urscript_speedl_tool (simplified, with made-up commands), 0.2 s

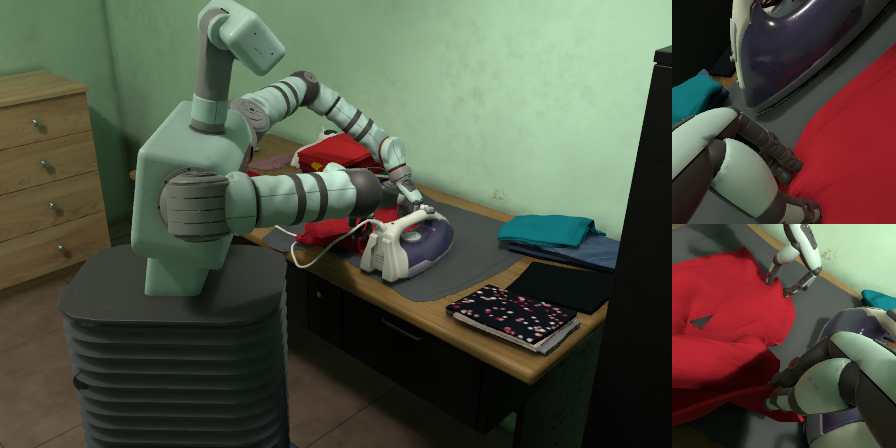R 45 735 1497, -16 98 15, 87 7 48, 0, tips 12 36 105, 19 44 106, 4 40 105. L 197 772 1660, 0 100 0, -69 0 72, 24, tips 12 -6 105, 18 -44 106, 4 -42 105. Camera 788, 0 42 91, 100 1 0

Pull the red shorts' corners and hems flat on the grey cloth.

right: speedl(in_tool([0.000, 0.000, 0.000, 0.00, 0.00, 0.00]), a=5)
right: rq_move(255)
right: set_thumb([0.000, 0.000, 0.000])
right: set_index([0.000, 0.000, 0.000])
right: set_middle([0.000, 0.000, 0.000])
left: speedl(in_tool([0.000, 0.000, 0.000, 0.00, 0.00, 0.00]), a=5)
left: rq_move(207)
left: set_thumb([0.002, -0.027, -0.003])
left: set_index([0.000, 0.008, -0.001])
left: set_middle([0.000, 0.009, 0.002])
